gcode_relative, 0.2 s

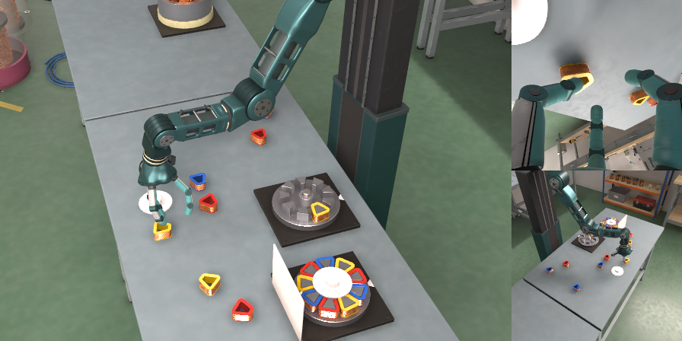R 543 94 65, -1 46 -89, -30 85 44, 56, tips 0 -30 153, 43 25 154, -25 15 153. Base. Camera 888 1298 1296, -33 -67 -66, -90 44 0

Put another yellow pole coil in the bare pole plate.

G91 G1 X24.1 Y-11.1 Z-3.9 A-0.3 B0.1 C-6.9 S55.6
